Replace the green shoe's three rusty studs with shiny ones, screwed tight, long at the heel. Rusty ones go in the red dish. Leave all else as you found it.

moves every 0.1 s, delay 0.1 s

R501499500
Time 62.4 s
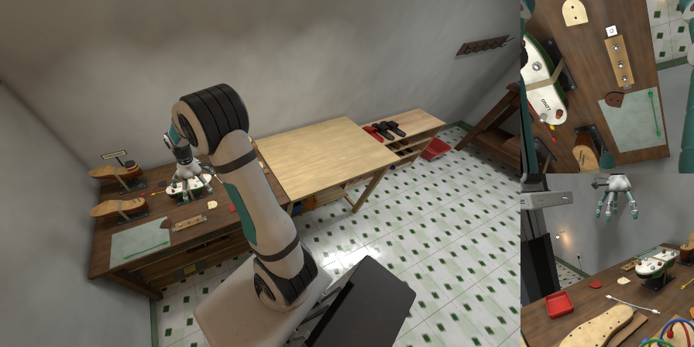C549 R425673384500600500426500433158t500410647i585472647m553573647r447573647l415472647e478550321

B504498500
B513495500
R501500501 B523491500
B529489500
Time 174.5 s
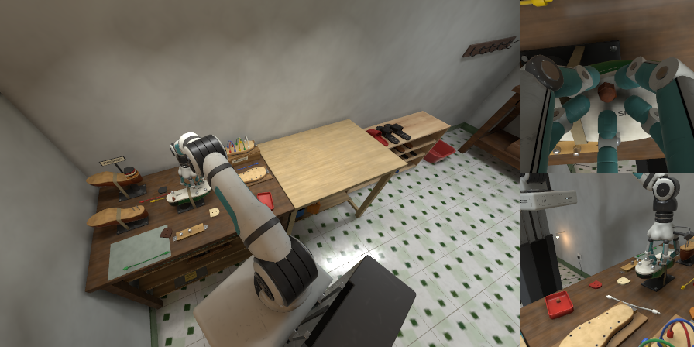C549 R406713417500600500578500437031t500476646i523493646m514520646r486519647l478492646e460597348

R501499499
R501499499t500502500i499500500m499498500r501498500l501501500
R501501499t500505500i496501500m498496500r503496500l504502500
R501503499r503496500
R501503500t500505500i496501500m497496500r503496500l504501500
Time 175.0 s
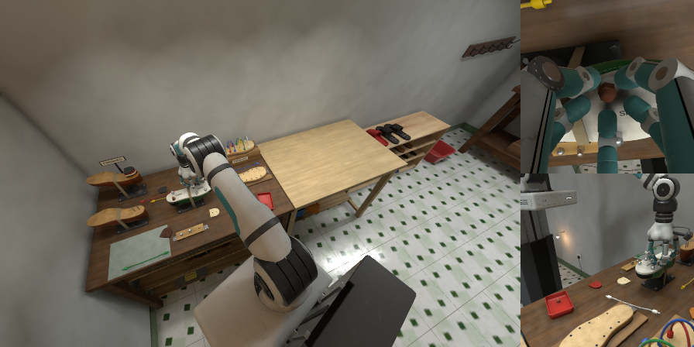C549 R406713417500600500578500437026t500479646i521493646m513517647r488517647l479493647e460597348

R501501500t500505500i496501500m497496500r503496500l505501500
R502501500500499500500t500505500i496501500m497496500r503496500l505501500
R501501500500494500500t500505500i496502500m497496500r503496500l505502500
R501501500500476500500t500505500i495502500m497496500r503496500l505502500
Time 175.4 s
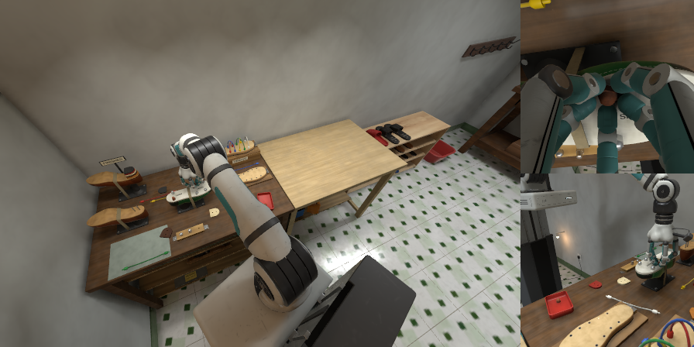C549 R406714417500600500579500438015t500485647i516494647m510513647r491512647l485495647e460598349

R501502499500458500500t500500499i495502500m500499500r500500499l505502500
R502502499500450500500t500499500i495501500l501501500
R502502500500449501500t500504498i497501498m498495497r505497497l504502497
R502502500500449501500t500509496i491502494m494489494r509490494l510504494
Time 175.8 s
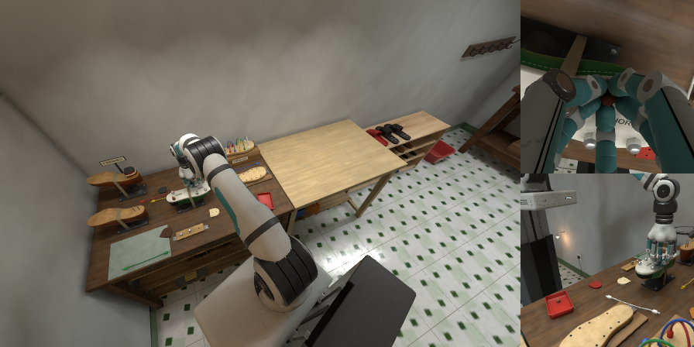C549 R406714418500600500600500495015t500486647i513497647m509513647r489512647l487495647e460598349

R502502499500448500500t500513493i486504490m490485490r512485490l516506490
R502501500500448500500t500513493i484505489m489485489r513485489l517507489
R502501500500449500500i484505490m489486490
R502501500500449500500i485504491
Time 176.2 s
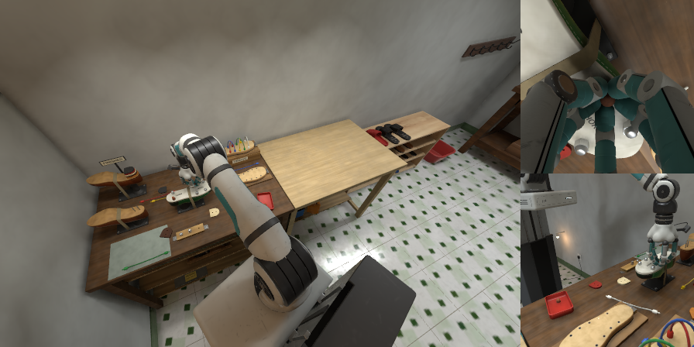C549 R406714417500600500574500567010t500488646i512497646m508511646r490510646l488495646e460598349

R502501500500448500500r514487490
R501501500500448501500
R501501500500449501500
R501501500500449500500
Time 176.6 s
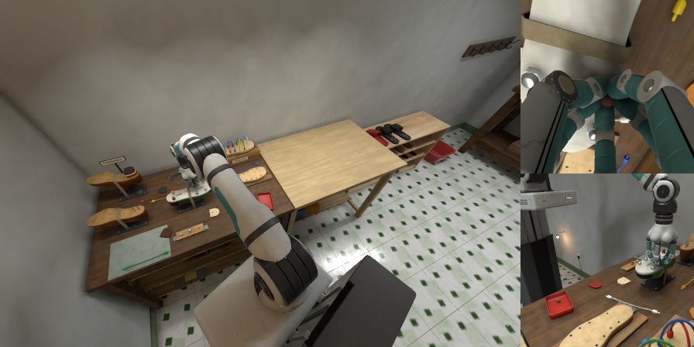C549 R406714417500600500506500600010t500488646i512496646m508511646r490510647l488495646e460598349

R501501500500448500500
R501501500500448500500
R501502500500449500500
R501502500500449501500m488487490r514487489
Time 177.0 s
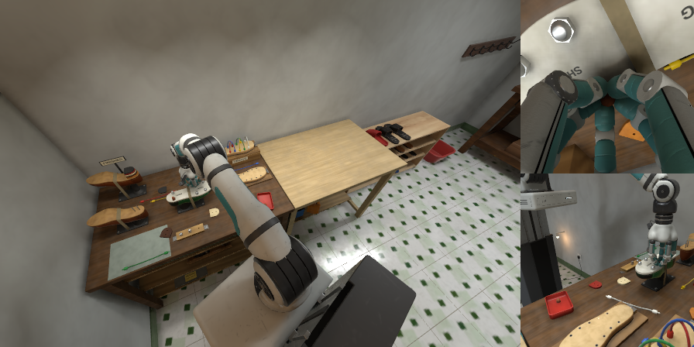C549 R406714417500600500434500575010t500488646i512496646m509510646r490510647l489495646e460598349

R501501500500448501500
R500501500500448500500
R500501500501449500500
R501501499501449500500i486505491m487488490r514487489l515506490
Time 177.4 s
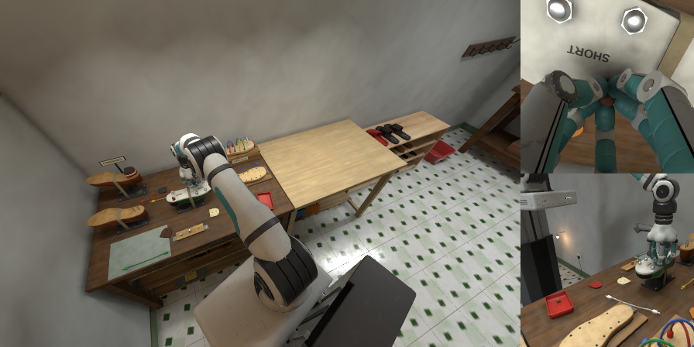C549 R406714418500600500400500507010t500488647i512496646m509511646r490510647l489495646e460598349

R500502499500448500500
R500502499500448500500
R501501499500449500500
R501501499500449500500
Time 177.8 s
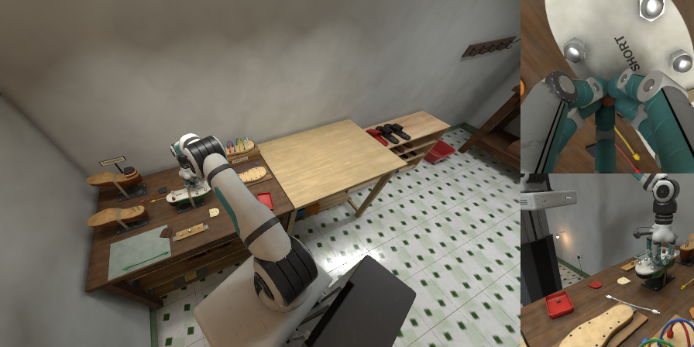C549 R406714418500600500424500435010t500488646i512497646m508511646r490510647l489495646e460598349

R501502499500449500500
R501502499500448500500
R501501499500448500500r515487488l514506491
R501502499500449500500
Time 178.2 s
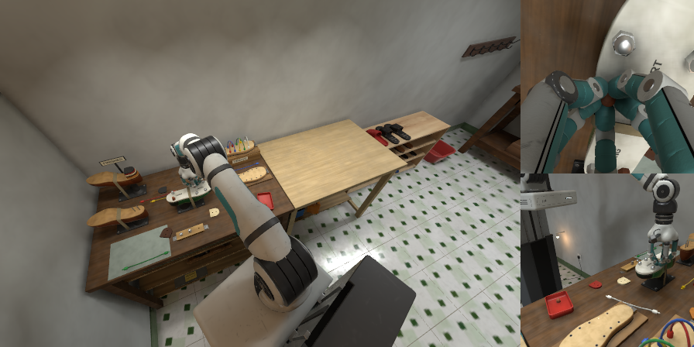C549 R406714418500600500491500400010t500488646i512497646m509511647r490510647l489495646e460598349

R501502499500455500500
R501502499500474500500
hold
hold
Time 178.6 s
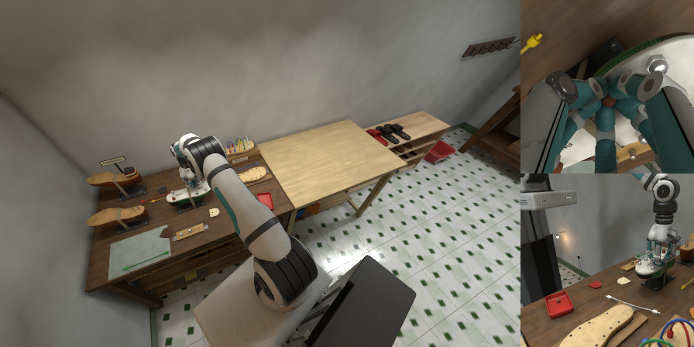C549 R406714418500600500541500409010t500488646i512497646m509511647r490510647l489495646e460598349

R502501499t500511493i488504493m488488490r513487489l513505492
R502500499t500505497i494502497m494494496r507494496l506502497
R502499499t500499500i501500500m500500501r501500500l500501500
R502499499500504500500m500501500r500501500l499500500
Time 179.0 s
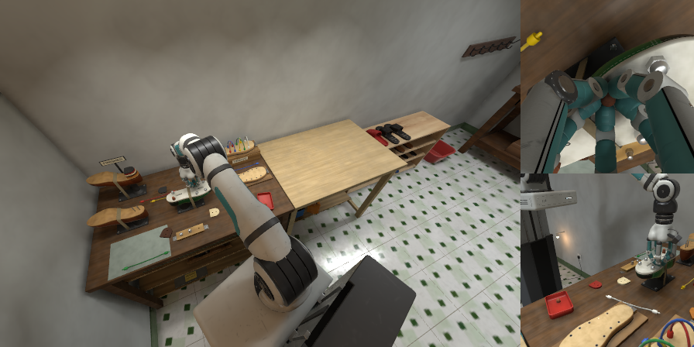C549 R406714417500600500542500409012t500487647i513497646m509512647r490511647l488495647e460598348

R501499499500522500500m500501500
R501499499500541500500t500500499i501500499m500501499r500500499l500500499
R501499499500549500500t500498499i502500499m501502499r499501499l499499499
R501499499500551500500t500496499i504499499m502503499r497503499l496498499
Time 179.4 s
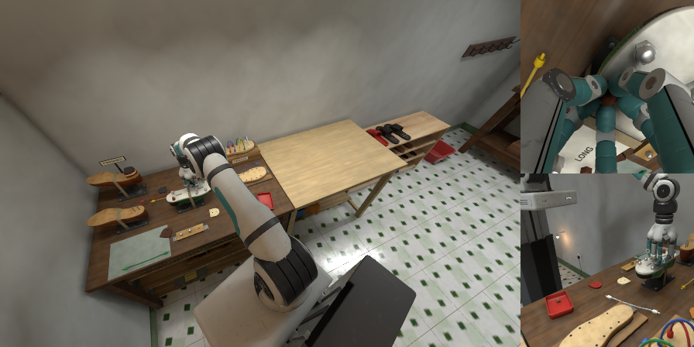C549 R406714417500600500491500400015t500485646i515496646m510513647r489512647l486494646e460598348

R501499499500551500500t500496500r498503500
R501499499500551500500m501501500l498499500
R501499500500551500500i500500501r500501501l499500501
R501499500500550500500i499500501m499500500r501501500l499501501
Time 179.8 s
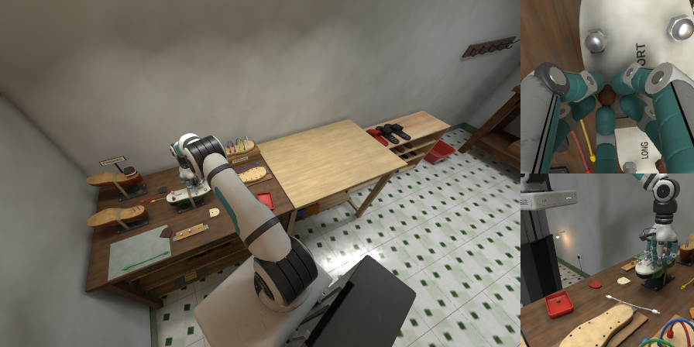C549 R406714417500600500423500436022t500482646i518495645m512515646r487514647l483493646e460598348

R502499500500550500500
R502499500500551500500
R501499500500551500500i500499500r501500500
R501499499500550500500
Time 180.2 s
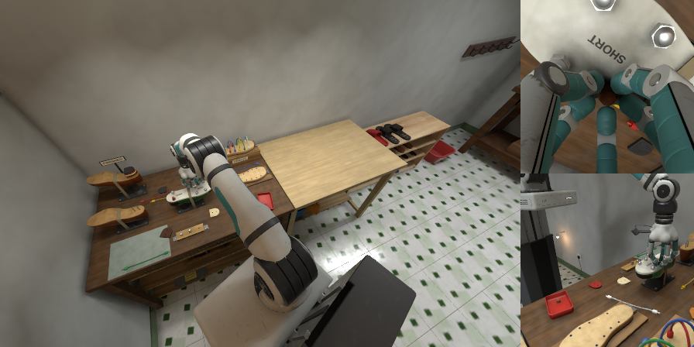C549 R406714417500600500400500509021t500482646i517495646m511515646r489515646l483494647e460598348

R501499499500550500500
R501498499500551500500
R501499500500551500500
R501499500500551500500
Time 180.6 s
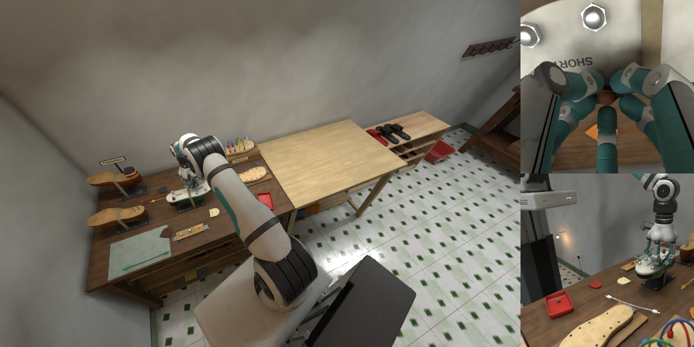C549 R406714417500600500435500576021t500482646i517494646m511515646r489515646l482494647e460598348

R502499499500551500500
R502499499500550500500
R501499500500550500500
R501499500500551500500
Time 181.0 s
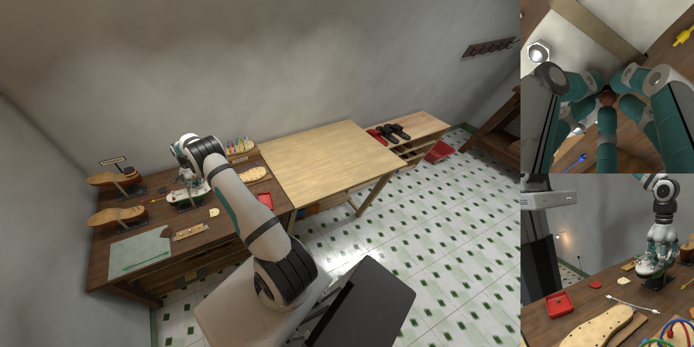C549 R406714417500600500507500600021t500482646i517494646m511515646r489515646l482494647e460598349

R501499499500551500500
R501499499501551500500
R501499500501550500500
R501499500500550501500
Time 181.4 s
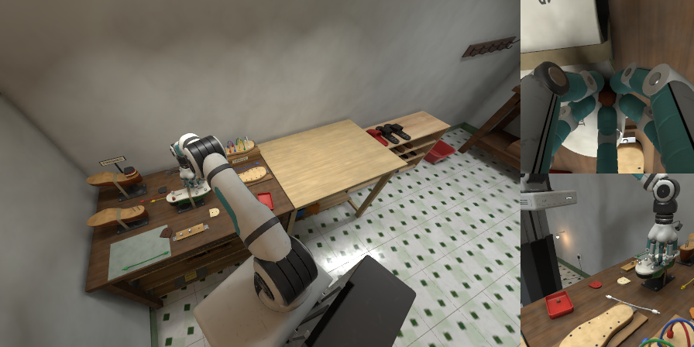C549 R406714417500600500575500566021t500482646i517494646m511515646r489515646l482494647e460598348

R501499500500551501500
R501499499500551500500
R501499499500550500500
R501499500500550500500
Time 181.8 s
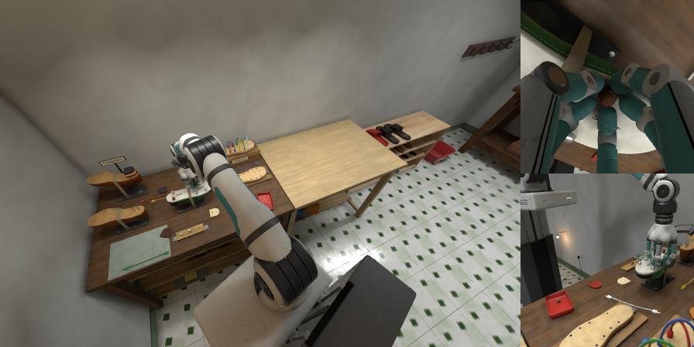C549 R406714417500600500600500495021t500482646i517494646m511515646r489515646l482494647e460598348

R502498500500551500500
R502499500500546500500t500501500i499501500m499499500r501499500l502501500
R501499499500527500500t500504500i496501500m497496500r503496500l504502500
Rl505502500
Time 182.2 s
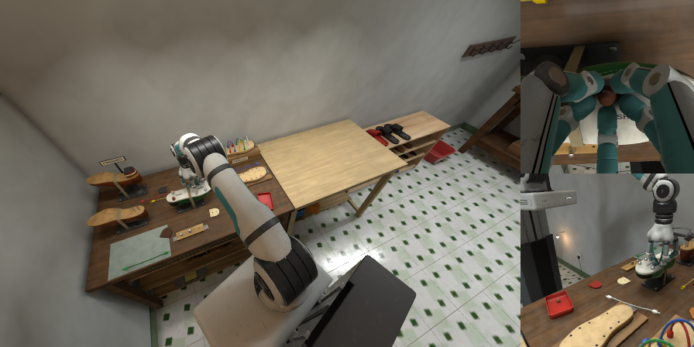C549 R406714417500600500578500437018t500483646i516495646m510514647r490514647l484495647e460598348

Rt500504500i496501500m497496500r503496500l505502500
R501500500500494500500i501500500m497496500r503496500l505502500
R501500500500475500500t500501500i498501499m499498499r501498499l502501499
R501500500500458500500t500504497i492502495m496493495r505494495l507502495
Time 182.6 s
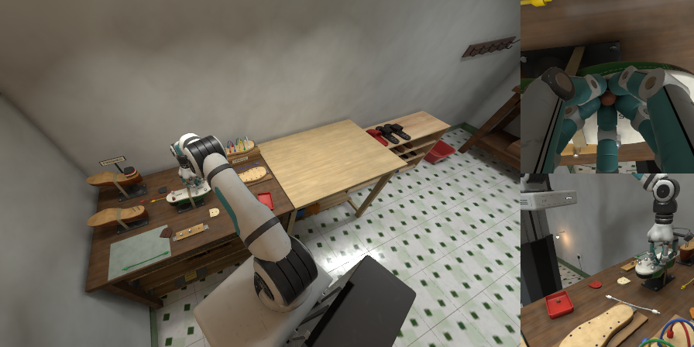C549 R406714417500600500587500451013t500485647i515495647m508513648r491511648l487495648e460598349

R501501500500450500500t500508495i487504493m493488492r508490492l512504492
R501500500500449501500t500509495i486504492m492487491r509489491l513505491
R501499500500449501500m493487492
R501499500500449500500m494487492r509490492
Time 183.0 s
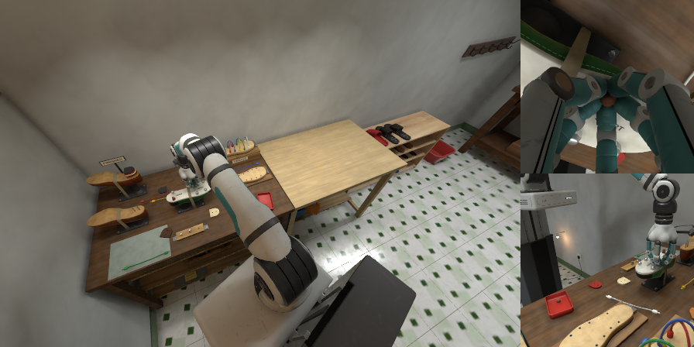C549 R406714417500600500597500525010t500487646i513495646m507512646r492510646l488496646e460598349

R501499500500449500500l512505493
R501499500500450501500i488505493
R501499500500450501500
R501499500500449500500
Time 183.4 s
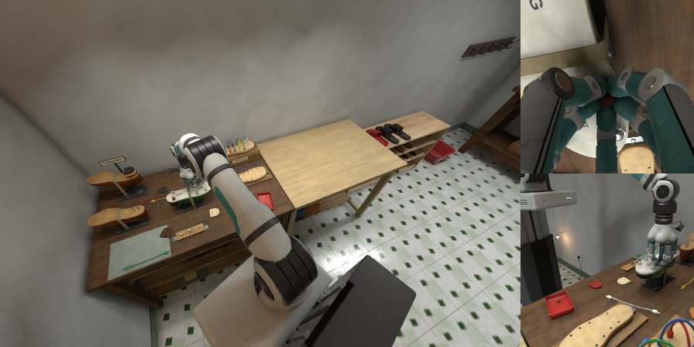C549 R406714417500600500552501586010t500487646i513495646m507512646r492510646l488495646e460598349

R501499500500449500500
R501499500500449500500
R501499499500449500500
R501499499500450500500m495487492r510491493l512506493
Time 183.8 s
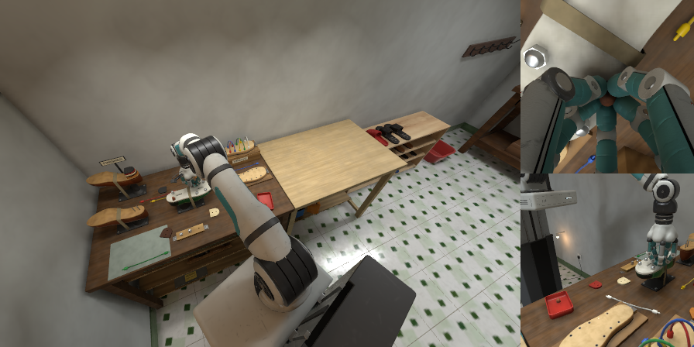C549 R406714417500600500476500597010t500487646i514495646m507512646r492510646l488495646e460598349

R501499499500450501500
R501499499500449501500
R501499499500449500500
R500499499501449500500
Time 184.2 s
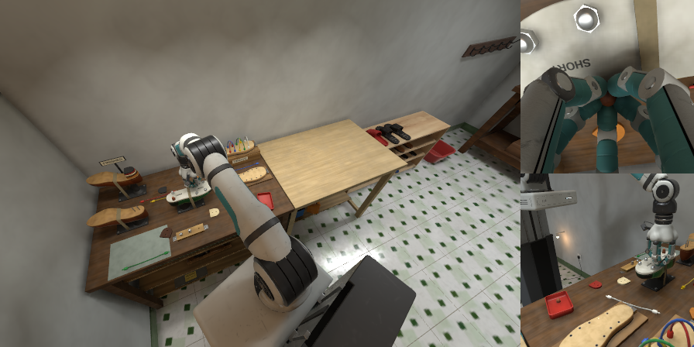C549 R406714417500600500415500553011t500487646i514495646m508512646r492510646l488496646e460598348

R500499499500449500500
R501499499500450500500
R501499499500450500500
R501499499500449500500
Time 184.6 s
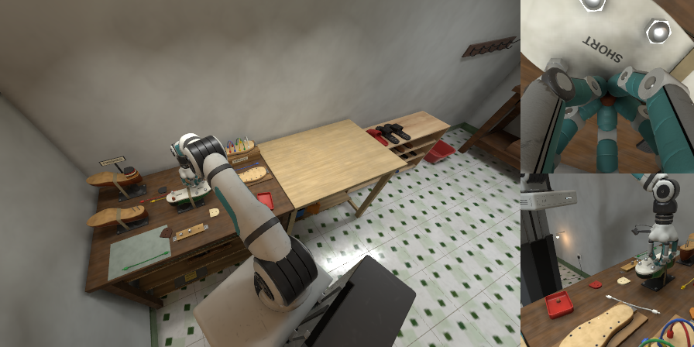C549 R406714417500600500402500478010t500487646i514495646m508512646r493510646l488496646e460598348

R501499499500449500500
R501499499500449500500
R501500499500449500500
R501500499500450501500
